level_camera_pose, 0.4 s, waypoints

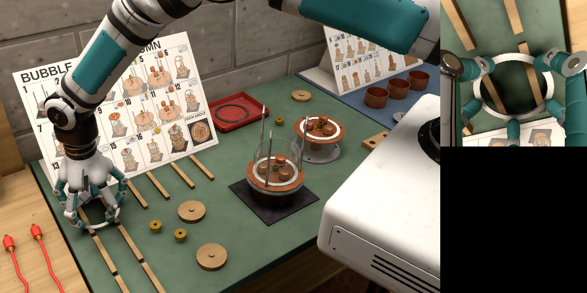R -266 651 657, 0 100 0, -78 0 63, 82, tips 0 -47 146, 47 -15 146, 29 40 146, -30 41 146, -48 -16 146. Base. Camera 679, 0 60 80, 100 0 0
R434663414500600500422500563082t500500500i500500500m500500500r500500500l500500500 B500500500

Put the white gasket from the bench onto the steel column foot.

R434657414500600500423500564067t500503500i493503499m496495499r505494499l507503499
